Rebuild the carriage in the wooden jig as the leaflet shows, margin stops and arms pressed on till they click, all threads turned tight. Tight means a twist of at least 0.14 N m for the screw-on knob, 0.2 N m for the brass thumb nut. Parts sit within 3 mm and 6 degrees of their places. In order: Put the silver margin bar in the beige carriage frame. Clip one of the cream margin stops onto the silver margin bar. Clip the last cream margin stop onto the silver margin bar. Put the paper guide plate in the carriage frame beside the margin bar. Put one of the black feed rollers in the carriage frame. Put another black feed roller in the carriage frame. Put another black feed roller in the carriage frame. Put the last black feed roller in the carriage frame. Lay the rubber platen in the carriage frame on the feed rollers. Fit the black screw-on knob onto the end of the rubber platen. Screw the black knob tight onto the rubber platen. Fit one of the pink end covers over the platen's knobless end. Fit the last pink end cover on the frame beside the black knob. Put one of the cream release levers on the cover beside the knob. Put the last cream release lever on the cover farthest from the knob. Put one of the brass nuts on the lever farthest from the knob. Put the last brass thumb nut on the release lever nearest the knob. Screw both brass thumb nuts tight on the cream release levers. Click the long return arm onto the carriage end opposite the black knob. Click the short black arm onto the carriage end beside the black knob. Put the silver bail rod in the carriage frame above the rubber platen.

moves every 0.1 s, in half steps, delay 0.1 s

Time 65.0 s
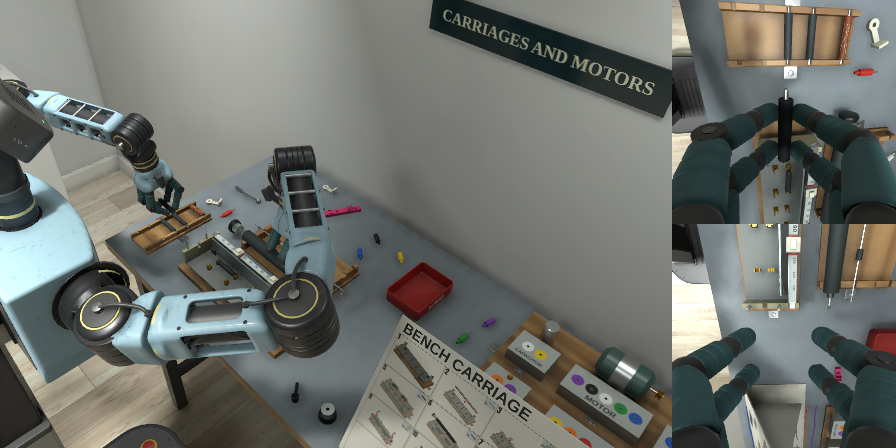C541 R486697453500600500570500571044t518470631i519530631m481530631r481470631e492650378 L405719515514598515569480570008t519513630i519489631m481488631r481512631e325662532

L603526403521500478500
L603528403519500477500
L604528402519502477500e658518469
L604528404519502477500
L604526404521502478500
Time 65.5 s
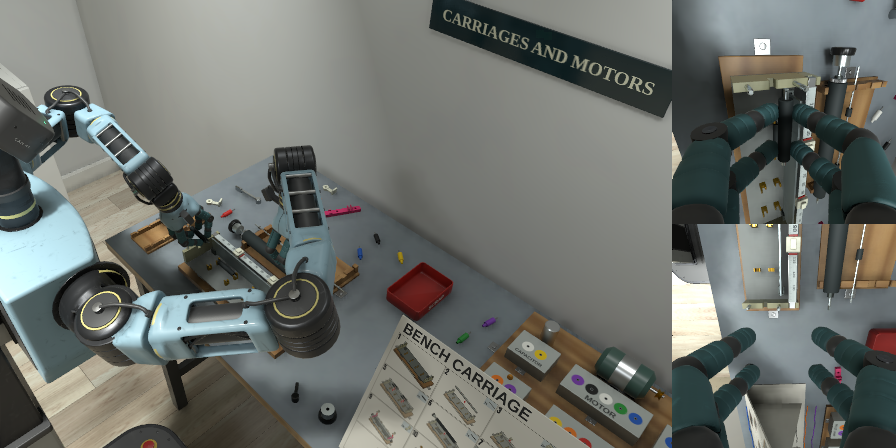C541 R486697453500600500570500571044t518470631i519530631m481530631r481470631e492650378 L427724496527592529564460566008t519513630i519489631m481488631r481512631e357666531

L604526404519500480500
L603528403519500480500
L601530405516500480500
L598534409515500481500
L582542425511502486500
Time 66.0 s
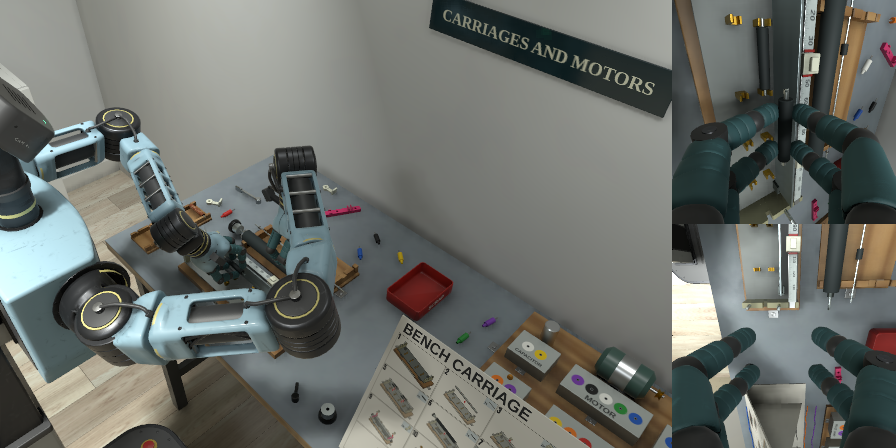C541 R486697453500600500570500571044t518470631i519530631m481530631r481470631e492650377 L452731474540581542557442558008t519513630i519489631m481488631r481512631e391672511

L560548446509502489500
L533538470
L513522487
hold
hold
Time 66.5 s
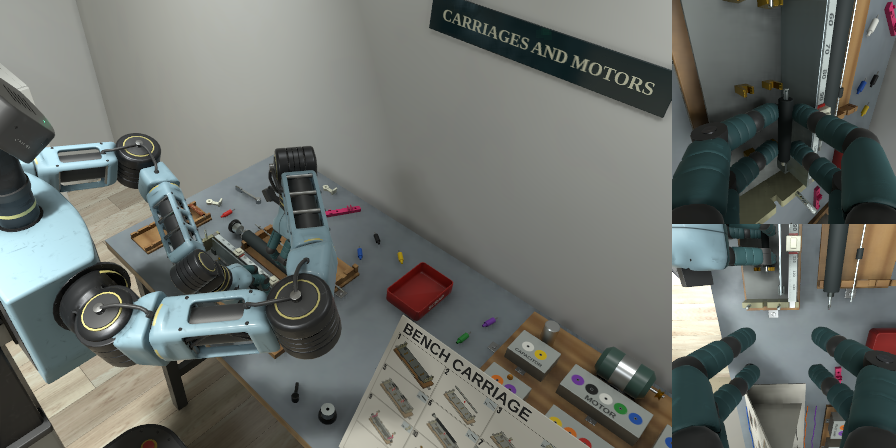C541 R486697453500600500570500571044t518470631i519530631m481530631r481470631e492650378 L463738465545577546554436555008t519513630i519489631m481488631r481512631e397677502

hold
hold
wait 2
L494500501
hold
hold
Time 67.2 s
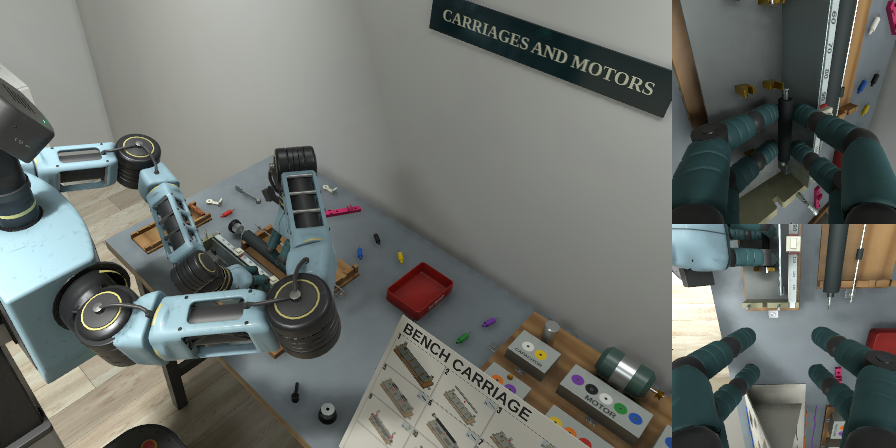C541 R486697453500600500570500571044t518470631i519530631m481530631r481470631e492650378 L462738465545577546554436555008t519513630i519489631m481488631r481512631e397677502

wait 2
L499502502498500499500
L499508504497500497500
L501510506495500496500
L501512506497502495500e495498509
L502512504497502495500
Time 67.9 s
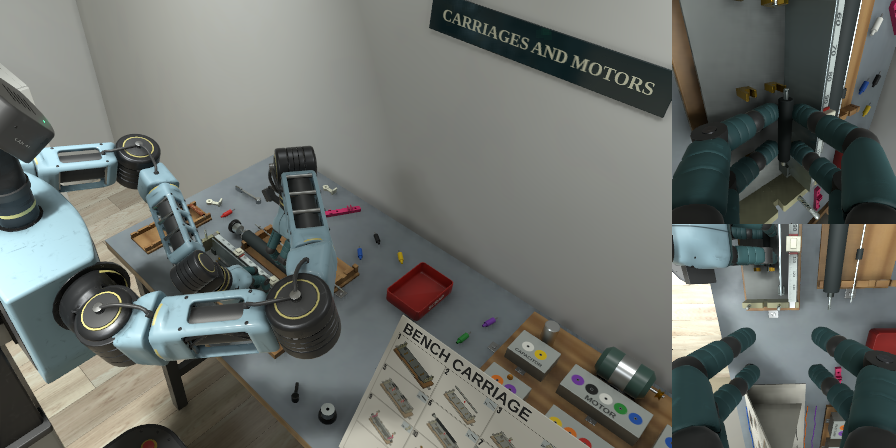C541 R486697453500600500570500571044t518470631i519530631m481530631r481470631e492650378 L463739466546577545553436555008t519513630i519489631m481488631r481512631e397677503

L502512504
L502512504
L500512503
L499512502
L499512502
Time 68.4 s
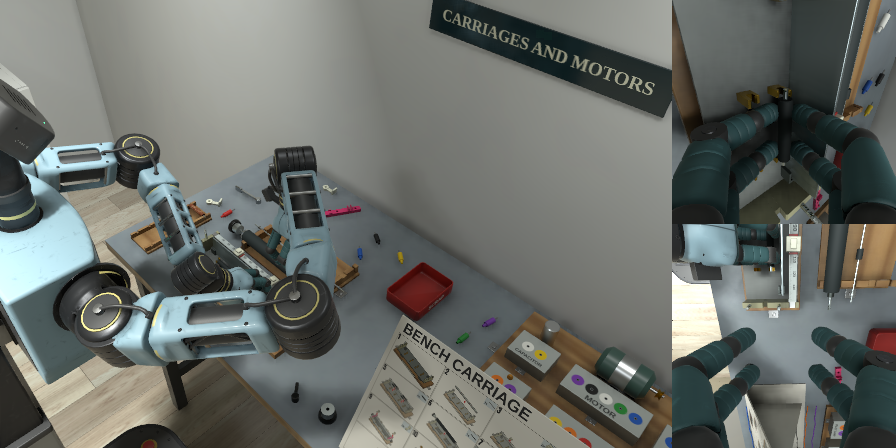C541 R486697453500600500570500571044t518470631i519530631m481530631r481470631e492651378 L463742466548576543552435556008t519513630i519489631m481488631r481512631e396678503

L499498502
Li500503499m500505498
hold
hold
hold
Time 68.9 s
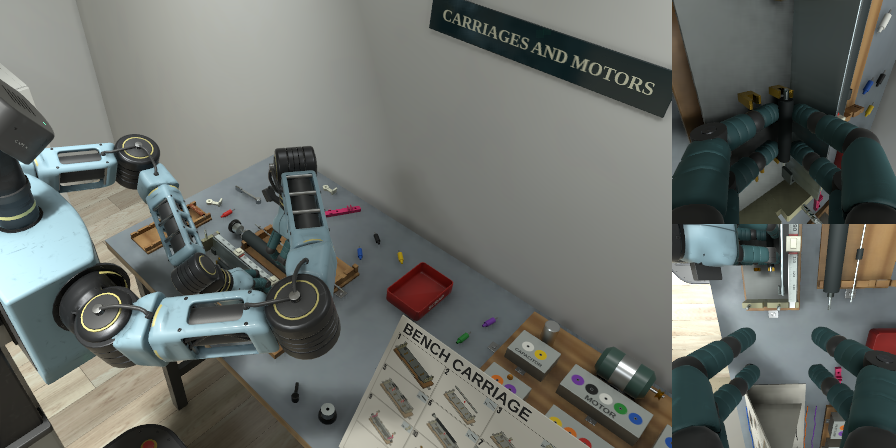C541 R486697453499600500570500571044t518470631i519530631m481530631r481470631e492651378 L463742466548576543552436556007t519513630i519489631m481488631r481512631e396678503

hold
L499498502t500499500i500503499m500503499r500497499
Lt500501500i500501500m500501500r500499500
L497496500t500502500i500498500m500498500r500502500
L496494499
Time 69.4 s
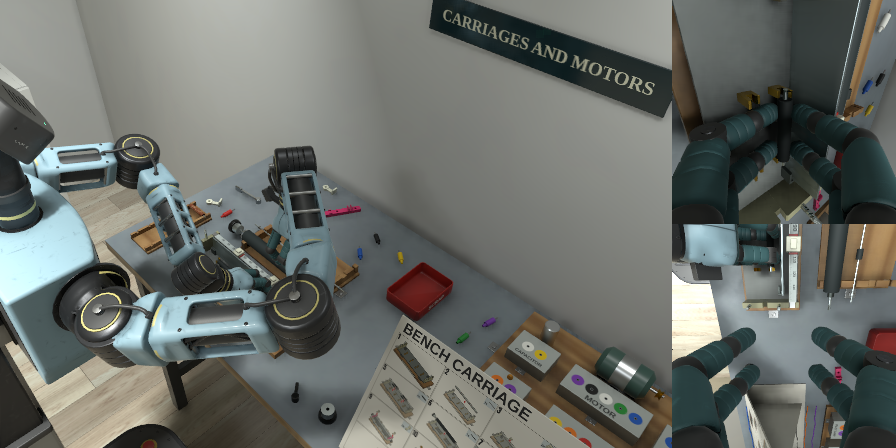C541 R486697453500600500570500571044t518470631i519530631m481530631r481470631e492651378 L463742466548576543552436556008t519513630i519488631m481487631r481512631e396678503

L489482494
L483466486
L480436484499500502500
L479408488i500499500m500499500r500501500
L471392510495498506500t500500501i500498500
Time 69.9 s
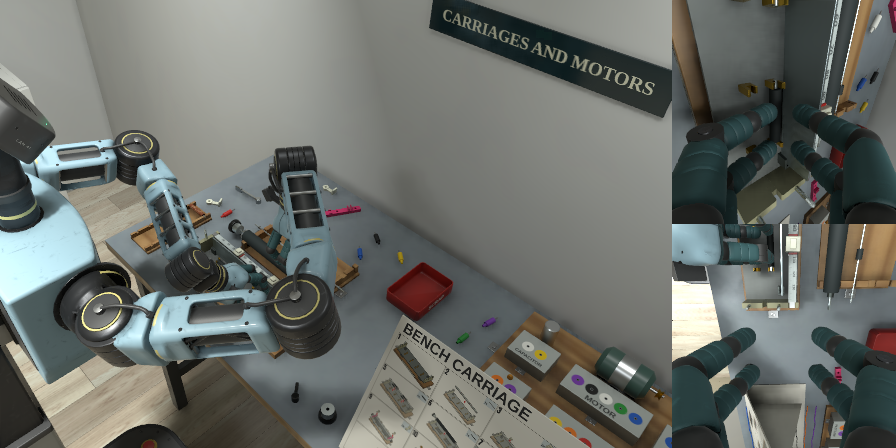C541 R486697453500600500570500571044t518470631i519530631m481530631r481470631e492651378 L461733464548577543552436556011t519514630i519487631m481486631r481514631e396674505

L458396535491500511500r500501500
L437424565487500515500t500501501m500499500
L419458586486500517500r500501500
L406488599485500519500
L402506603484500520500
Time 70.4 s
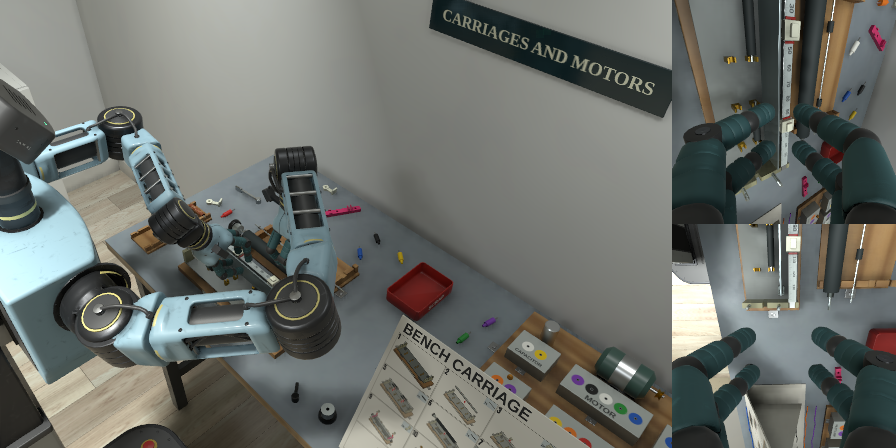C541 R486697453499600500570500571044t518470631i519530631m481530631r481470631e492651378 L448719477540584536558446561014t519515631i519485631m481485631r481515631e382668519

L399512604482500522500
L399514604481498523500e358498562
L399514604481498523500e358494547
L399516604480500525500e356490534
L399516604480500525500
